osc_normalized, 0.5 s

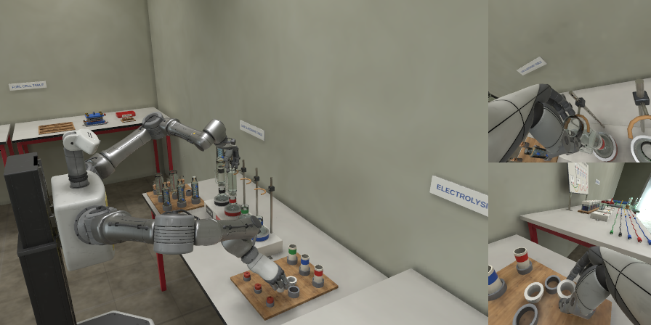R 608 -507 72, 46 11 -88, 23 -97 0, 21, tips 14 23 134, 17 72 135, 7 48 68, -11 46 60. L 704 61 298, -1 0 -100, -82 -58 1, 41, tips 14 -21 134, 26 -77 135, 6 -78 135, -11 -47 60. Base. Camera 13 -1412 924, 43 83 -35, 89 -46 -2

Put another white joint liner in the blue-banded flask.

[-0.026, 0.348, 0.229, 0.003, 0.002, -0.088, 0.90, 0.000, 0.000, 0.000, 0.000, 0.000, 0.000, 0.000, 0.000, 0.000, 0.000, 0.000, 0.000, -0.108, 0.056, 0.206, 0.004, -0.011, -0.250, -0.30, -0.010, 0.081, 0.003, 0.003, -0.110, 0.001, 0.003, -0.097, 0.001, 0.000, 0.016, 0.056, 0.000, 0.000, 0.000]
